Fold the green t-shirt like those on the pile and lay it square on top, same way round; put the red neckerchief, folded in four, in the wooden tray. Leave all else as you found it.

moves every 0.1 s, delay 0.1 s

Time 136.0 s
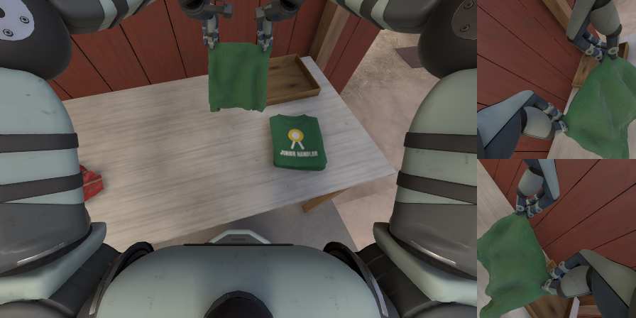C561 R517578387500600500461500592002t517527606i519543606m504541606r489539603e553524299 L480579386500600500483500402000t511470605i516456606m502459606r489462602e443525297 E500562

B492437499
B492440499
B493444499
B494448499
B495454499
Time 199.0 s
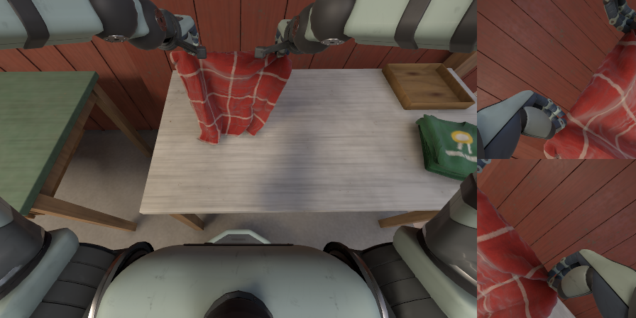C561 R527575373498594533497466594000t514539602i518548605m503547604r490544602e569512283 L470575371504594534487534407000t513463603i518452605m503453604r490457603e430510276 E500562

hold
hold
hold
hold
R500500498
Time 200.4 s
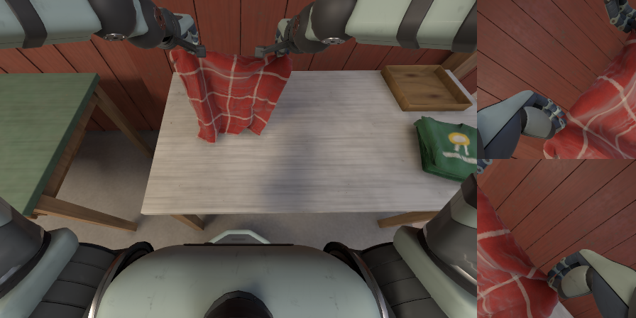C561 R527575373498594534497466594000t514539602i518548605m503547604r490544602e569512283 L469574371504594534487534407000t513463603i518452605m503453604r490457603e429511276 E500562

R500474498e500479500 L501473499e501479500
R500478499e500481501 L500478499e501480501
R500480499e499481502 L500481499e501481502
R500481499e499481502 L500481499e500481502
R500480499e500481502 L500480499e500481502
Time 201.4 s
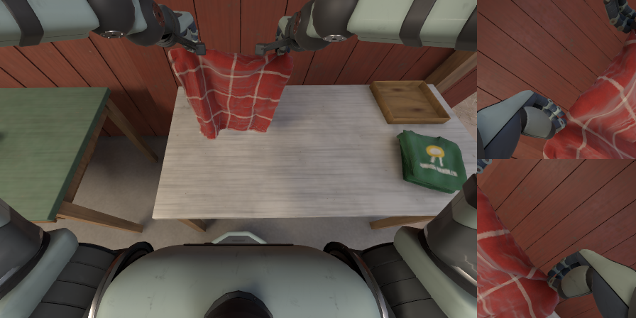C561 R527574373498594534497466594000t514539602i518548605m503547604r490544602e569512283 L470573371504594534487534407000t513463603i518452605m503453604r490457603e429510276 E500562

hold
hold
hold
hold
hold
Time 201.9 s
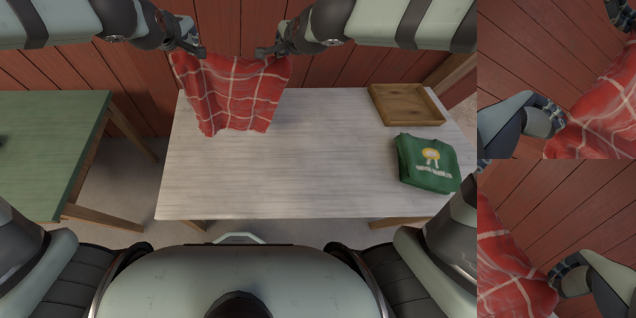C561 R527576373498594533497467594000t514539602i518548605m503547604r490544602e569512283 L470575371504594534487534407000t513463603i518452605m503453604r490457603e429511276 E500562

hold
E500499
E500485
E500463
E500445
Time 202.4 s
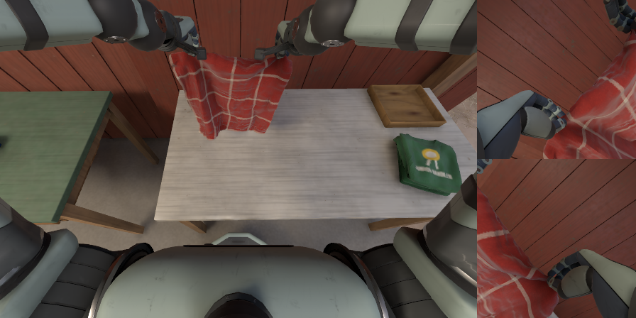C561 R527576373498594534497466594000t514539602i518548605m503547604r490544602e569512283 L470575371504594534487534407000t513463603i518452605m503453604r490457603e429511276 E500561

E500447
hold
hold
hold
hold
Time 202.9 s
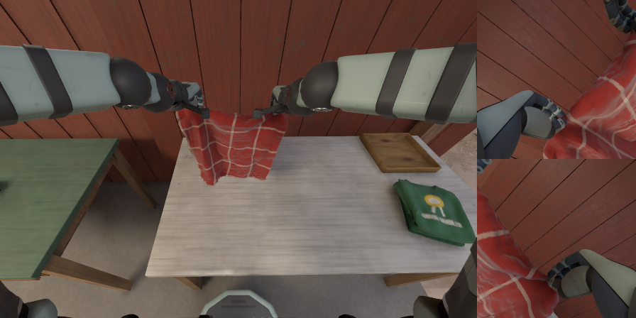C548 R527579370498594534497466594000t514539602i518548605m503547604r490544602e569515280 L470578368504594534487534407000t513463603i518452605m503453604r490457603e429514273 E500548

hold
hold
hold
hold
hold
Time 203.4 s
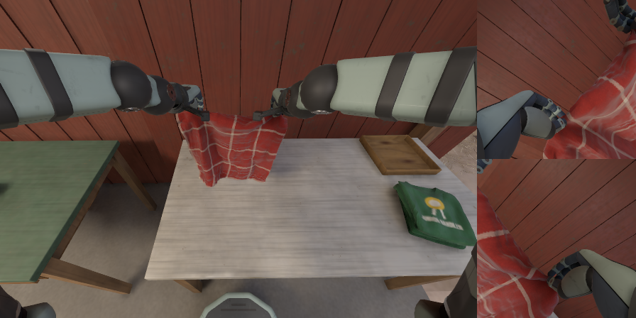C548 R527579370498594534497466594000t514539602i518548605m503547604r490544602e569515280 L469578368504594534487534407000t513463603i518452605m503453604r490457603e429514273 E500548

hold
hold
hold
hold
hold
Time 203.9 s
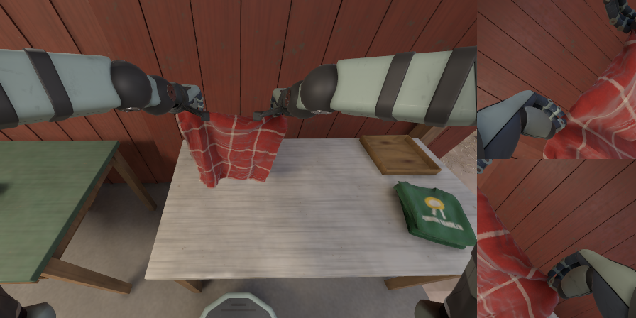C548 R527579370498594534497466594000t514539602i518548605m503547604r490544602e569515280 L469578368504594534487534407000t513463603i518452605m503453604r490457603e429514273 E500548

R500499504501499500500 L500499504501500500500
R500500510502499499500 L500499510502500500500
R501501514503499499500 L500500514503499501500
R500501515503499500500 L500502515503499501500
R500501515503499500500 L500502515503500501500
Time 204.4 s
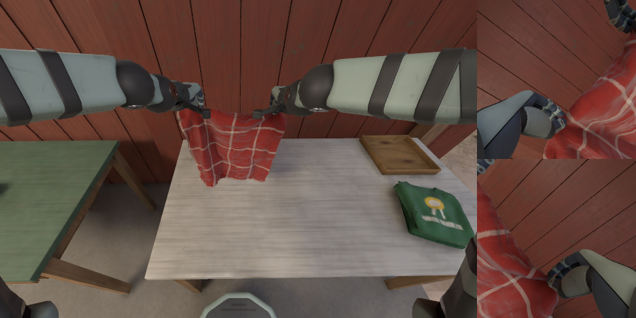C548 R527579374499593536495464593000t514539602i518548605m503547604r490544602e569517283 L469578372504593536487536408000t513463603i518452605m503453604r490457603e430515276 E500548

R500501515504499499500 L500501515504500501500
R500502515504499499500 L500502515504499500500
R500503516504499500500 L500503516504499500500
R500504517504499500500 L500504518504499501500
R501505518504499499500 L500505518504499501500
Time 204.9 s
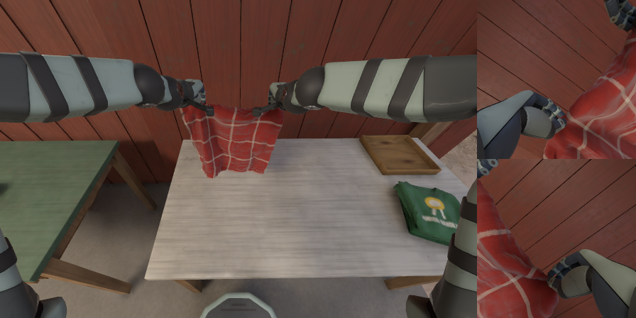C548 R526580383498591542493458591000t514539602i518548605m503547604r490544602e567520288 L469580381502591542488542410000t513463603i518452605m503453604r490457603e433519282 E500548

R500504518504499499500 L500505518504499501500
R500505518504498499500 L500505518504499501500
R500505519505498500500 L500505518505499501500
R500506519505499500500 L500506519505499501500
R500507521505500500500 L500508521505500500500
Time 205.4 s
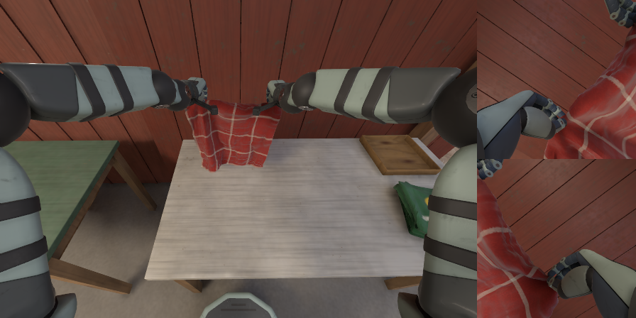C548 R526583394498587549490451587000t514539602i518548605m503547604r490544602e564526294 L468583392499587549489548413000t513463603i518452605m503453604r490457603e437524289 E500548

R499509523506500500500 L500509523505500500500
R499511524506500500500 L500511524506500500500
R500513525505500500500 L500513525506500500500
R500515524506500500500 L500515524506500500500
R500517521506500500500 L501516521506500500500
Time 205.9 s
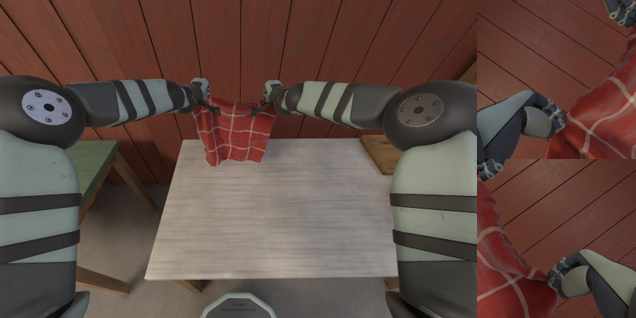C548 R526589408498582557490444582000t514539602i518548605m503547604r490544602e560536302 L468589406498582557489556418000t513463603i518452605m503454604r490457603e441534298 E500548

R500517514506500500500 L501517515506500500500
R500518508506500500500 L500518508506500500500
R500521499 L500521498
R500523491500500500500 L500523491500500500500
R501522484498500501500 L499522485498500500500
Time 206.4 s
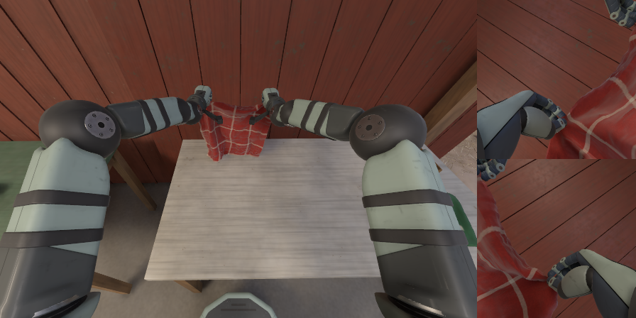C548 R525600415498577564490436576000t514539602i518548605m503547604r490544602e557547307 L468600413498577564489563424000t513463603i518452605m503454604r490457603e443545304 E500548

R501520480496500500500 L500520480496500500500
R501516476495500500500e508498499 L500516476495500500500
R500513473495500500500e510495497 L500513473495500500500e491495497
R501512472495500500500 L500513472494500500500
R500514472495500500500 L500514473494500500500
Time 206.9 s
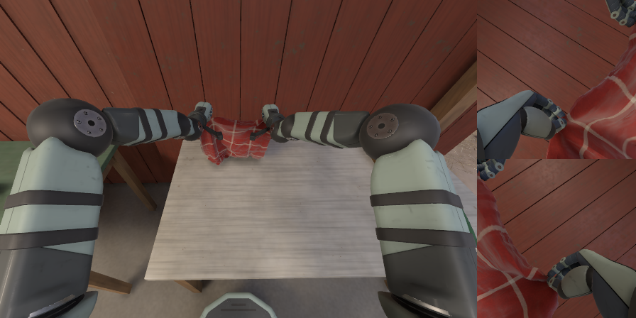C548 R526611405498581559490442581000t514539602i518548605m503547604r490544602e561546307 L468610403498581559489558419000t513463603i518452605m503454604r490457603e440543303 E500548

R500515473495500500500 L499515474495500500500
R501515474495500500500 L500516475496500500500
R501515475495500500500 L500516475496500500500
R500515475495500500500 L500516474495500500500
R500516474495500499500 L500516474495500500500
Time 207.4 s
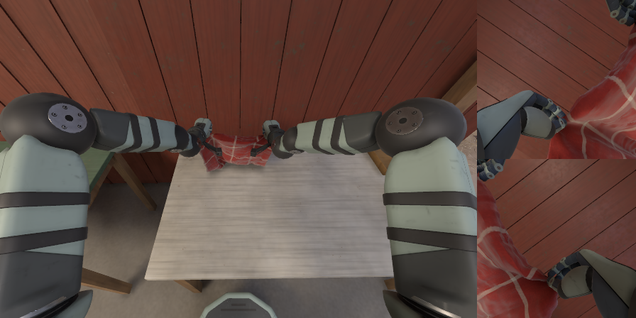C548 R526620389498587550490450586000t514539602i518548605m503547604r490544602e565542305 L468620387498587550489550414000t513463603i518452605m503454604r490457603e437540300 E500548

R500517474496500500500 L500517475495500500500
R501518475496500500500 L500518476496500500500
R501518476496500500500 L500519476496500500500
R501519477496500500500 L500519477497500500500
R500519477497500500500 L500519478497500500500
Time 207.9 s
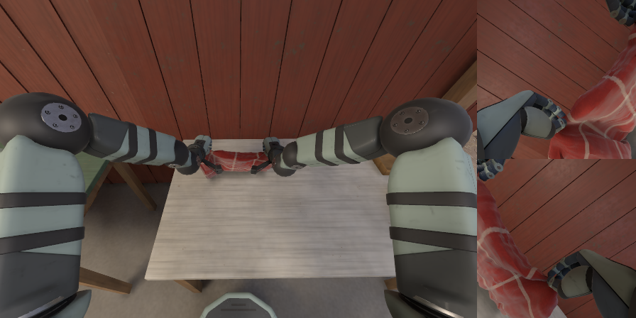C548 R527629377499590544490456589000t514539602i518548605m503547604r490544602e566543305 L469629375499590543489543410000t513463603i518452605m503454604r490457603e436540301 E500548

R500519477497500500500 L500520478497500500500
R500520477496500500500 L500520478497500500500
R501520478497500499500 L500520478496500500500
R500519478497500500500 L500519478496500500500
R500519478497500500500e502513505 L500519478497500500500
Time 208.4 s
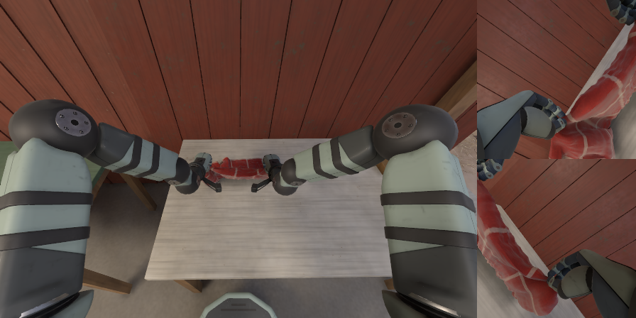C548 R527641365499592538489462592000t514539601i518548605m503547604r490544602e565547307 L469640364499593538489537408000t513463603i518452605m503453604r490457603e436544303 E500548

R501518478497500500500 L501519478498500500500
R501518479498500500500 L501518478498500500500
R500518479498500500500 L501518479498500500500
R499517479 L500518479
R500517479499500500500 L500517479499500500500
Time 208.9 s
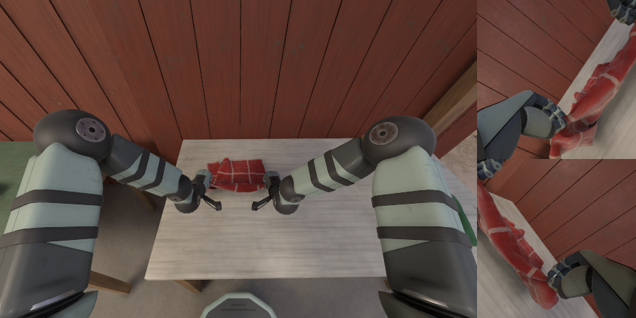C548 R528651354499594533489467594000t514539601i518548605m503547604r490544602e565553309 L470651352499594533489533406000t513463603i518452605m503453604r490457603e437550306 E500548

R500517479 L500517479
R500516479499500500500 L501517480498500500500
R500516480498500500500 L501517480
R500516481 L500516481499500500500
R500515481 L500515481
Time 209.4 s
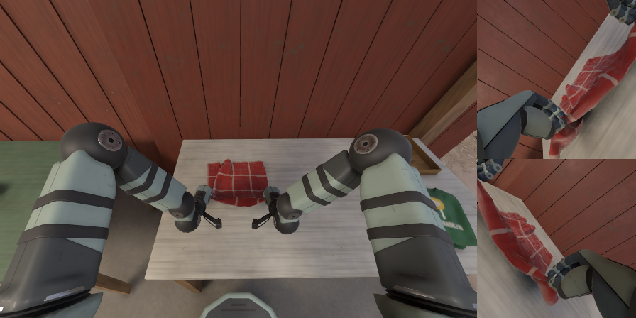C548 R528661343499595531489469594000t514539601i518548605m503547604r490544602e564562312 L470661341499595531489531405000t513463603i518452605m503453604r490457603e438558308 E500548

R500514481499501500500 L501515481499500500500
R500514481 L501514482
R501514482499500500500 L500513482499500500500
R500513482 L500513482
R499512483499500500500 L501513483499500500500
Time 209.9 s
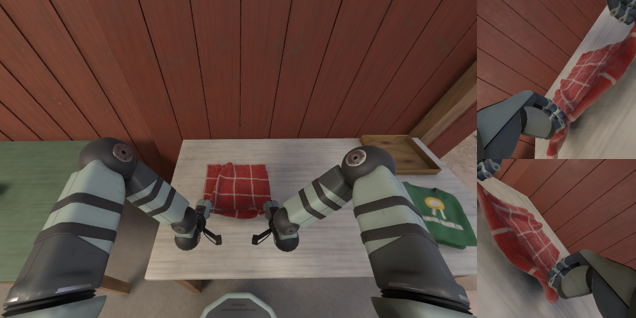C548 R529669334499596529490471595000t514539601i518548605m503547604r490544602e566574313 L470669331499596529489529405000t513463603i518452605m503453604r490457603e437568310 E500548

R500511484 L501512484
R500511484499500500500 L500512485499500500500
R500511484 L501511485
R500510485499500500500 L501510485499500500500
R500509486 L500509486
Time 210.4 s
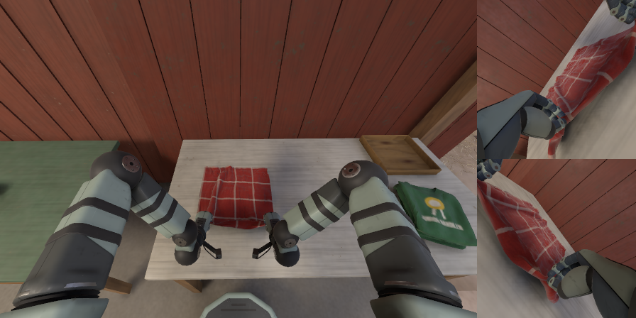C548 R529676325499596528489472596000t514539601i518548605m503547604r490544602e569584312 L471676323499596528489527404000t513463603i518452605m503453604r490457603e436578310 E500548

R499508487499500500500 L500509487499500500500
R499508488 L500508488
R500507489 L501507489
R500504492 L501504493
L500501497
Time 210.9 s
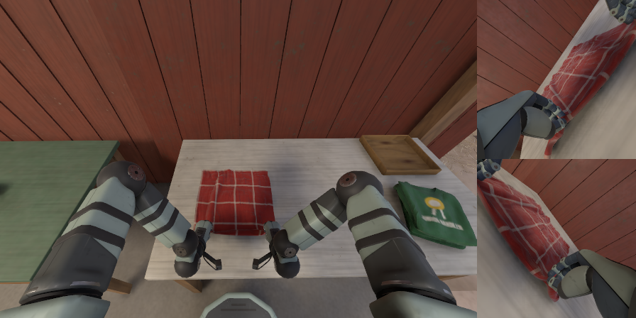C548 R529681319499597526489474596000t514539601i518548605m503547604r490544602e570591311 L471681317499596526489526404000t513463603i518452605m503453604r490457603e436585310 E500548

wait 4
R499499499
hold
hold
E500501
E500516
E500540
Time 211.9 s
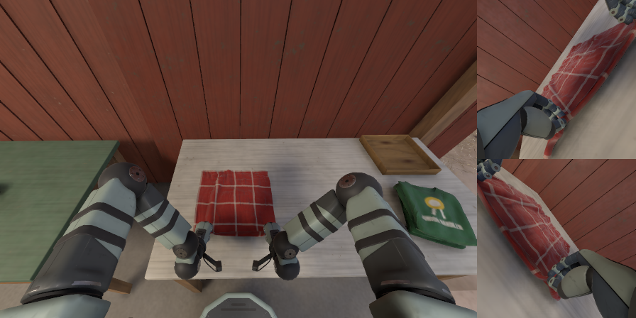C548 R529681318499597526490474596000t514539601i518548605m503547604r490544602e570592311 L471681316499596526489526404000t513463603i518452605m503453604r490457603e436585310 E500548

E500560
E500560
E500541
hold
hold
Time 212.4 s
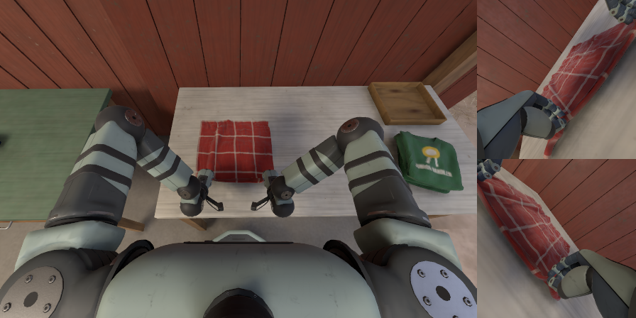C562 R529678322499597526490474596000t514539601i518548605m503547604r490544602e570589314 L471678320499596526489526404000t513463603i518452605m503453604r490457603e436582313 E500563

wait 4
Rt501508497
Rt500503499i499495498m501500500r500502500 Lt500495498i499506498m500501500r500497500
Rt499493502i499500500m500504501r500506500 Lt500505501i500500499m500497501r500493500
Rt499488503i500504501m500506502r500507500 Lt499511502i500496500m500494501
Rt500487503r500507500 Lt500511502i500495501r500493499
Rm500503501 Li500495501r500495500
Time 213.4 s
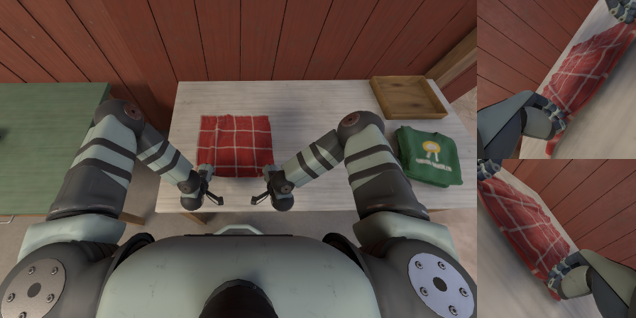C563 R529678322499597526490474596002t513534603i517549605m503550604r490549602e570588314 L471677320499596526489526404002t513466603i518452604m503451605r490452603e436582314 E500564

Rt500496500 Lr500496500
Rt500499500 Lt500501500
hold
hold
Rt500499500i500502500m500502500r500501500 L500500499499500500500t500501500i500499500m500498500r500498500
R500500499498500500500t500498500r500502500 L500501499498500500500t500502500i500498500
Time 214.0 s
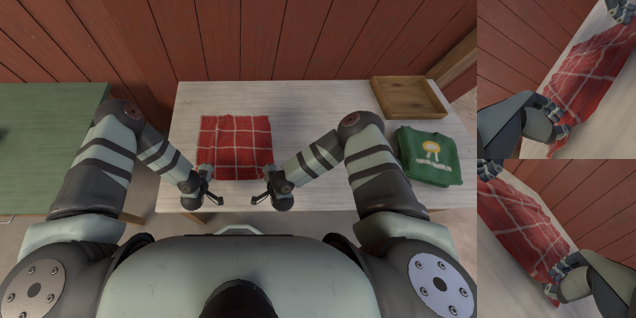C563 R529678322499597526490474596014t513526605i518552606m503552605r490553602e570588314 L471677320499596526489526404014t513474605i518447605m503447605r490447602e436582314 E500564

R500500498497500500500 L500501498497500499500
R500500497496500500500t500499500 L500502497496499499500i500499500
R500500496496500500500t500499500i500501500m500501500r500501500 L500503496496499499500t500502500i500499500m500499500r500499500
R499500495496500500500t500497500i500503500m500503500r500503500 L499502496496500499500t500503500i500497500m500497500r500497500
R500501495495500500500 L500502496495500499500
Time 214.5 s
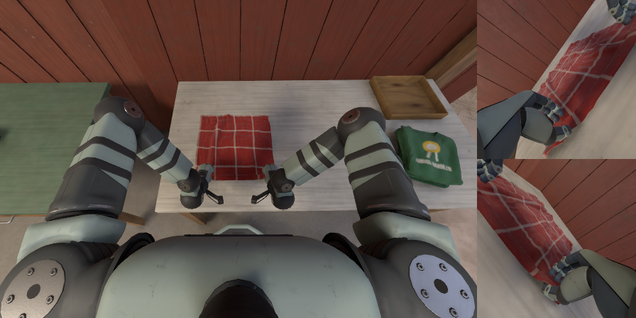C563 R529678321499598521490479597018t513524605i518554606m503554606r490555602e569586315 L471679319501598520490520403018t513476605i518445605m503445605r490445602e437580314 E500564

R501501495494500500500e490488503 L500502495494500500500
R500500494494500500500 L500502494494500501500t500501500
R499500492494500500500 L499501492494500501500
R500500491494500499500i500501500m500501500r500501500 L499501491494500501500t500501500i500499500m500499500r500499500
R501500490494500499500t500498500i500502500m500502500r500502500 L500500490494500501500t500502500i500498500m500498500r500498500
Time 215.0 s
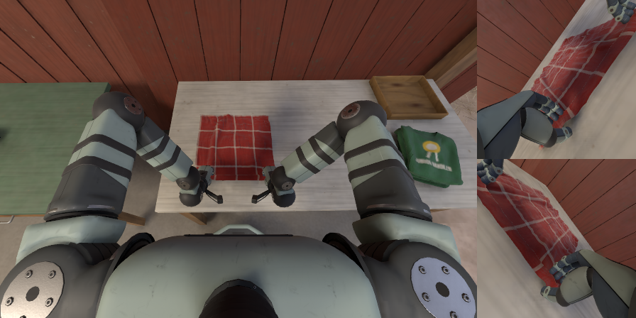C563 R529679318499599510490490599023t512521605i518557606m503557606r490558602e567582316 L471680316501600510490510401023t513479605i518442605m503443605r490442602e438577314 E500564

R501500488493500500500 L500500488494500501500
R501500485494500500500 L499501486494500501500t500502500e500499501
R501500483494500499500 L498501484494500501500e500500501
R501499485494500499500 L498500484494500500500e497499500
R503498488495500499500t500499500i500501500m500501500r500501500 L498499487495500500500t500501500i500499500m500499500r500499500
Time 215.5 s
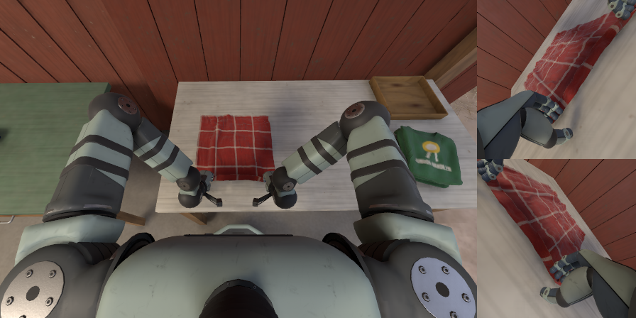C563 R530680311500600498489502599027t512519605i518559606m503559606r489560602e569583316 L470681309499600498490498401027t512481605i518441605m503441605r490440602e436578314 E500564

R504495492498498500500 L497495491498501501500t500501500
R505492495500496500500 L496491494500503500500
R505487497501495500500m500501500 L495487497501504500500
R505484498502494501500t500499500i500501500r500501500 L493484498502504500500t500502500i500499500m500498500r500499500
R505485498502494501500t500498500i500502500m500502500 L492484498502504500500
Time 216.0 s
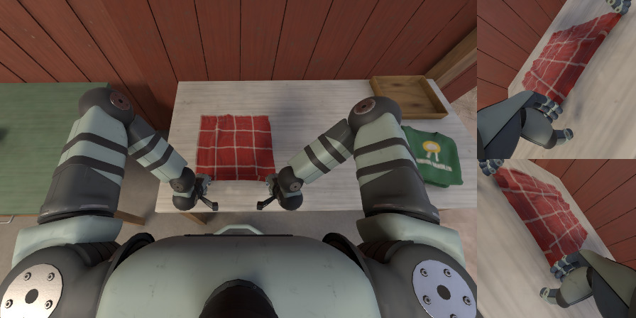C563 R533676308501600494485506599029t512519605i518560606m503560606r489561602e572578315 L468677305499600494486494401029t512481604i518440605m503440606r490439603e434573314 E500564

R505486497501495500500 L492486499501504500500
R505488498501494500500 L491489500500505500500
R505490500501494500500 L491489501501505499500
R505490501501494500500e512482494 L492489502501505499500
R505490502501494501500e513485493 L491490503501505499500e489489496
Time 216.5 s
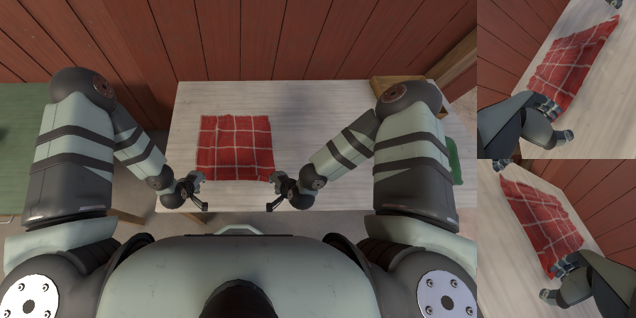C563 R536669307501600497474503596032t512517605i518562606m503562606r489562602e579567313 L463670305499600496478496402032t512483604i518439605m503438606r490438603e431562312 E500564

R505490503501495501500e516488492 L491490503501505499500
R506491505501495501500e518490491 L491491503501505500500
R506493504501495500500e515492492 L491492503501504500500
R506494504501495500500 L491493504501504499500
R505494504501495501500 L490494503501504499500
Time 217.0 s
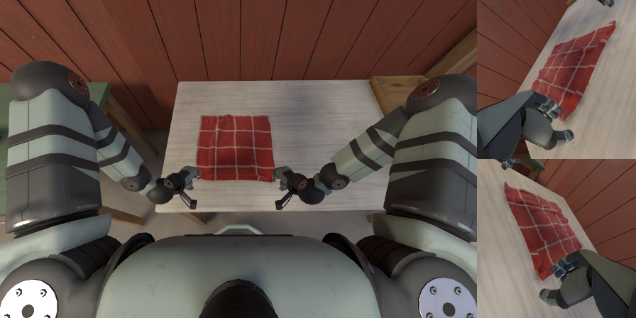C563 R539665310501600499464502593032t512517605i518562606m503562606r489562602e587560309 L458665307499600498470498405032t512483604i518439605m503438606r490438603e423557309 E500564

R505494505501496501500 L490494503501504500500
R505495505500496500500 L492494503501503500500
R505496504500496500500 L492495503501503500500
R504496504501497500500 L492496504500503500500
R503497503501498500500 L493497503500502500500
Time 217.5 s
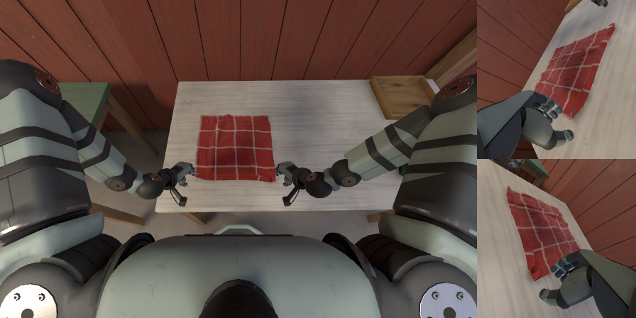C563 R542662313500600499457501590032t512517605i518562606m503562606r489562602e593557305 L454662310500600500463500407032t512483604i518439605m503438606r490438603e416554305 E500564

R502498501
R501499499500499500500
hold
R500500499
hold
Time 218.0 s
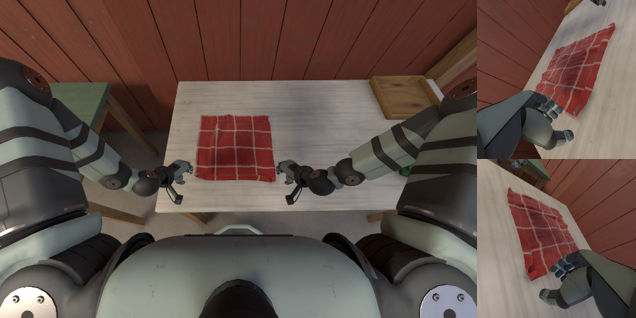C563 R543661314500600500454500589032t512517605i518562606m503562606r489562602e595556304 L452662311500600500462500408032t512483604i518439605m503438606r490438603e415552304 E500564

hold
L499500499
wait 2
R500501499500501500500t501501500i500499500m500499500 L500501499t500499500i500501500m500501500
R496507502500505500500 L504507503500497500500
R491514505500510500500 L508514509500493500500
R487520507500513500500 L512519514500490500500
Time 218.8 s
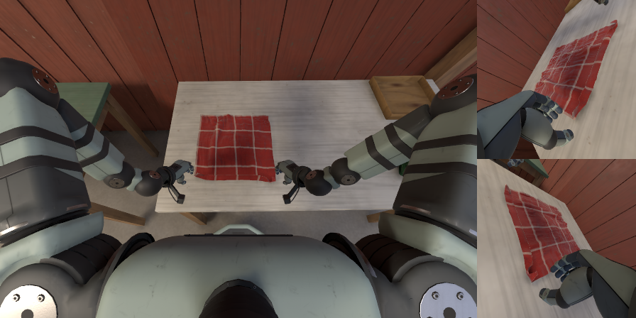C563 R541664315500600500459500591031t513518605i518561606m503561606r489562602e593557306 L453664312500600499465499406031t512483604i518440605m503439606r490438603e416553305 E500564

R485522508500515500500 L514522515500489500500
R486520508500514500500 L514520513501490500500
R489515506500512500500 L511516510501491500500
R494508502501508500500 L506508505
R498502500501503500500
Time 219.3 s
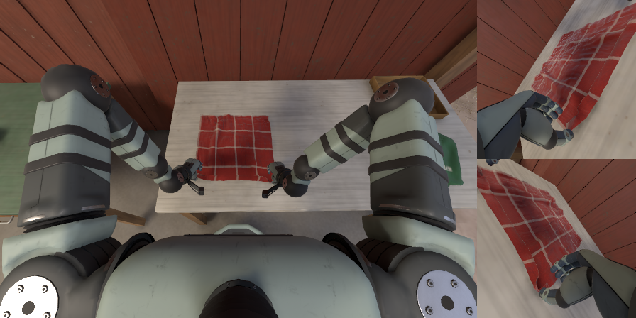C563 R534674319500600500482500598031t513518605i518561606m503561606r489562602e576567314 L459675319500600500481500402030t512482604i518440605m503439606r490438603e431561312 E500564

hold
R501499499
L500500500t500501500i500498500m500499500r500499500
R501501499500501500500 L503501501500499499500t500502500m500498500
R501502498500502500500 L505503502500497499500
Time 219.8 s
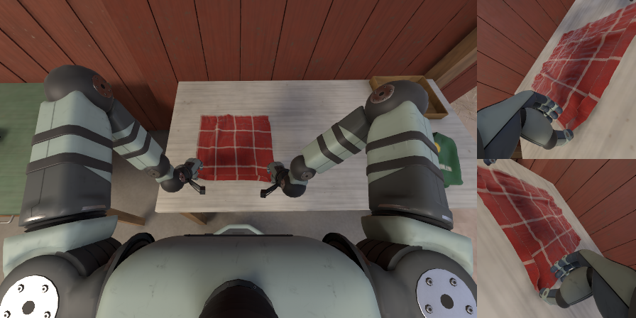C563 R534674319500600500483500599030t513518605i518561606m503561606r489562602e575569315 L459675320500600500482500402031t512483604i518439605m503439606r490438603e431561312 E500564

R500503498500503500500 L506504502500497500500
R500505499500503500500 L505505502500497500500
R500507499500502500500 L503507501
R500508498 L501508499
R500508499 L500508498
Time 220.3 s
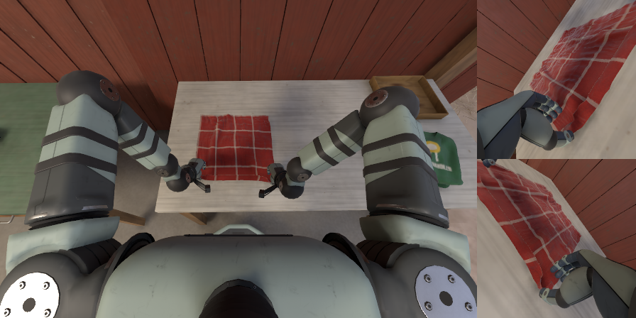C563 R534678319500600500488500599030t513518605i518561606m503561606r489562602e574573315 L462679321501600500486500401034t512484604i518438605m503437606r489438603e433566313 E500564

R500507499 L500508499
hold
hold
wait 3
R499500499 L500500499
hold
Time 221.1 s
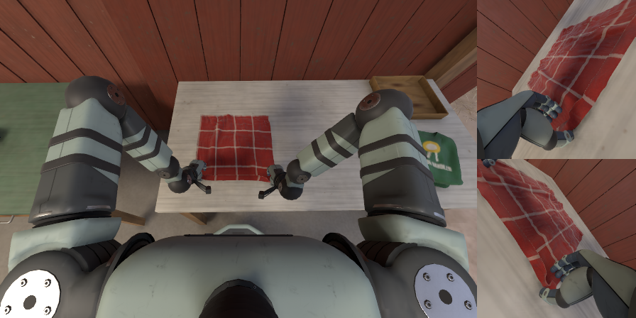C563 R535680319500600500487500599030t513518605i518561606m503561606r489562602e573574315 L462681321500600500486500401034t512484604i518438605m503437606r489438603e434568314 E500564

R500501499 L500501499
hold
hold
R500500499 L500500499
hold
R500500499 L500501499
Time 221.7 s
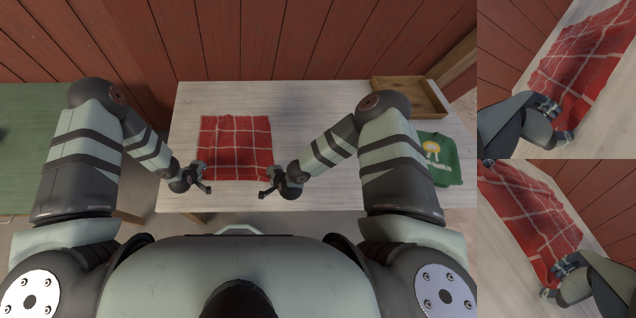C563 R534680319500600500487500599030t513518605i518561606m503561606r489562602e573575315 L462681321500600500486500401034t512484604i518438605m503437606r489438603e434568314 E500564

hold
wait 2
R500500498i500498500m500499500r500497500 Lt500499500i500501500m500501500r500503500
Rt500505499i500495499m500498499r500495500 L499500498t501493499i500504499m501502499r500506500
R500500498t500501500i500497500m500498500r500498500 L499500497t501488498i500507499m501504499
R500500498t500504500i500495500m500495500r500497500 Lt501485497i500508499m500505499
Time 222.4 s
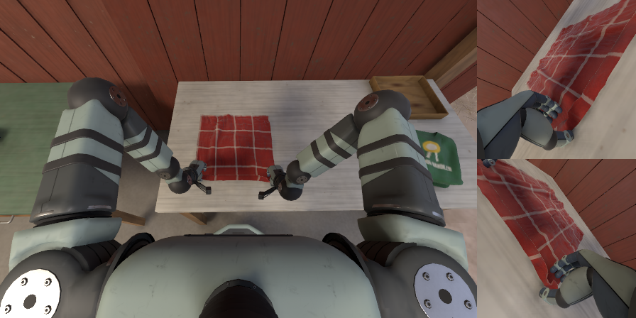C563 R535681318500600500487500599029t513518604i518559606m503560605r489559603e573575315 L461682321501600500486500401032t512483604i518439605m503438605r490440603e434569314 E500564

Rt500503500m500495500r500496500 L500500498t501488497i500507499r500503500
R500499497t500504500i500495500m500495500r500494500 L500500497t501492498i500505499m500504499r500503500
Rt500504500m500495500 Lt500495499i500505499m500504500r500504500
R500499498t500504500i500496500m500495500r500496500 L499499497
R500500498i500497500m500496500 Lt500497500i500503500m500503500r500503500
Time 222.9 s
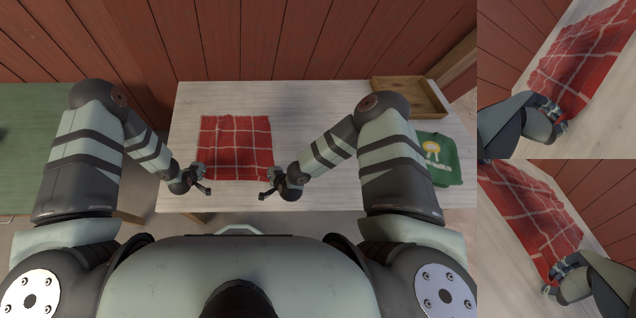C563 R535681318500600500487500599017t513524604i518553606m503554605r489553603e573575315 L461682320500600500486500401008t514467601i518449604m503444604r490446603e434569314 E500564

R500500498t499504500i500496500m500496500r500496500 L500499498t500497500i500503500m500503500r500503500
R500499498t499504500m500497500 L500500498t500496499m500503499r500503500
R500499498t500504500i500496500m500496500r500496500 L500500497i499503499m500503499r500503500
R500499498t500504500i500493500m500494500r500494500 Lt500496499i499503499m500503499r500503500
Rt500505500r500494500 L500499497
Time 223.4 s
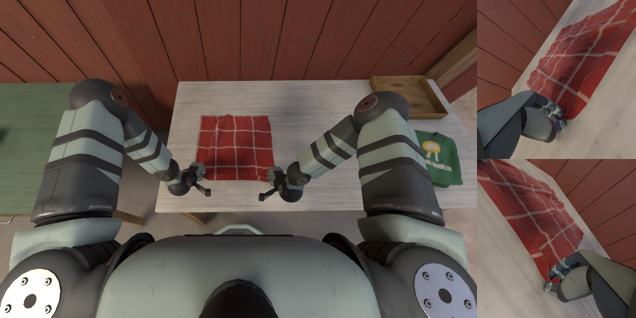C563 R535681317500600500487500599007t512528604i518549606m503548605r489548603e573575315 L461682319500600500486500401002t514464601i518452604m503448604r490450603e434569314 E500564

R500500498t500505500i500492498m500494500r500494499 Li500504499m500502500
Rt500506500i499492498m500494500r500494499 Lt501496499m500502500r500502499
Rt500506499m500494499
Ri499497499m500498499r500497500 Lt501495498i500505499m500502500
Rt501510497i499493497m501497498 Lr500501500
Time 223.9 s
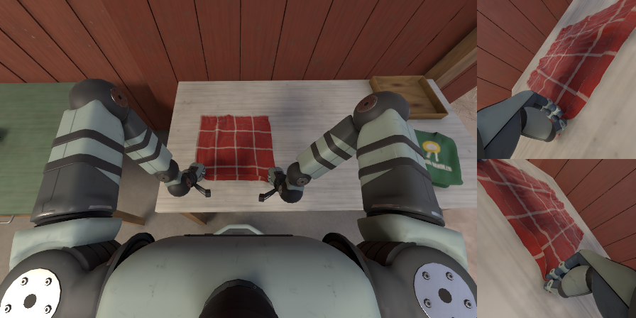C563 R535681317500600500487500599000t512531606i518542605m503540606r489540602e573576315 L461682319500600500486500401000t514464602i517452604m503450604r489453602e434569314 E500564

Rt502515495i499490496m501496498 Lm500502500r500501500
Rt502518493i499488495m501495497 Lt500494498i500506498r500502500
L499500499
Lt500493498m500502500
hold
Lr500501500
